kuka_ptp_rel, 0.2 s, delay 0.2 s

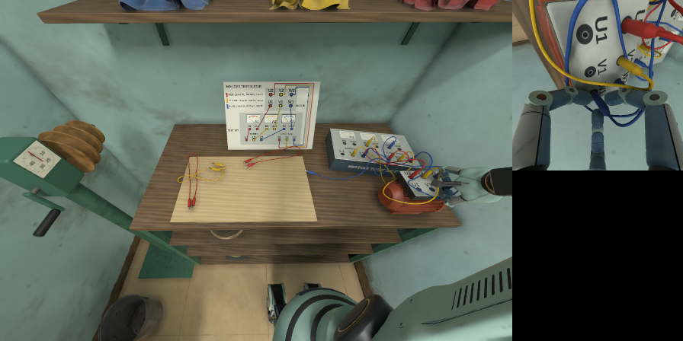R joints 56 7 122 48 21 -57, 321 -395 1068, 44 -33 -83, 65 -52 55, 22, tips 0 -18 133, 16 10 133, -17 10 133. Torso joints 279. Base. Camera 46 209 1521, 60 -1 -80, -1 -100 0

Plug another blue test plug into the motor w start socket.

PTP_REL {A1 -0.73, A2 0.97, A3 -3.85, A4 -12.54, A5 4.45, A6 12.70}
GRIP(23.2)
SET_middle({middle_x 1.8, middle_y -0.8, middle_z -0.5})
